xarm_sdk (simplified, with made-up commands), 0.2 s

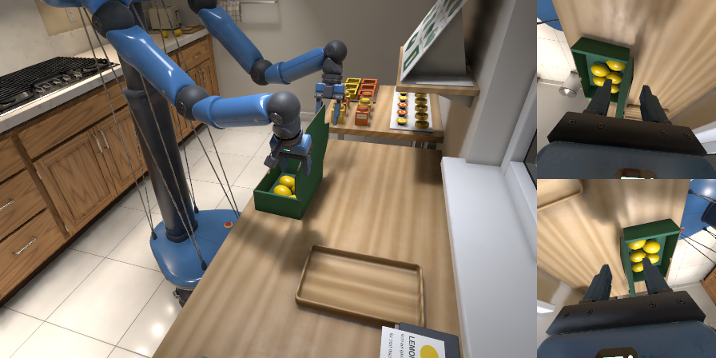R 682 -250 220, -5 36 -93, -100 -9 1, 55. L 651 72 219, 3 -36 -93, 99 12 -2, 50. Base. Camera 1020 -970 728, -42 71 -56, 88 47 -6
right.set_servo_cartesian([682.0, -249.8, 220.5, 179.1, 21.1, -84.9])
right.set_gripper_position(496)
left.set_servo_cartesian([651.4, 72.4, 218.5, -179.1, 20.9, 97.3])
left.set_gripper_position(453)
base.move(0.0, 0.0, 0.0)

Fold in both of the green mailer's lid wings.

right.set_servo_cartesian([680.4, -242.1, 197.0, 179.4, 20.7, -85.3])
right.set_gripper_position(451)
left.set_servo_cartesian([652.1, 63.1, 196.1, -179.4, 21.3, 97.2])
left.set_gripper_position(92)
